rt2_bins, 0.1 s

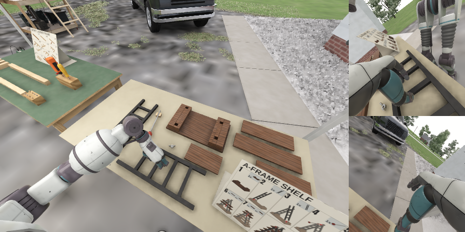R 630 -573 1297, 5 -7 -100, 96 -29 7, 119, tips 21 -14 152, 30 130 154, 6 130 155. L 417 120 787, 0 -1 -100, 50 86 -1, 42, tips 22 -27 153, 30 -89 155, 6 -89 154. Base. Head 4 50. Camera 174 5 1472, 64 4 -77, 6 -100 0

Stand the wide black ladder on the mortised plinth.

0 128 128 128 128 128 128 0 128 128 128 128 128 128 128 128 128 128 128 120 129 128 128 164 128 128 128 128 128 128 128 128 128 128 128 128 128 128
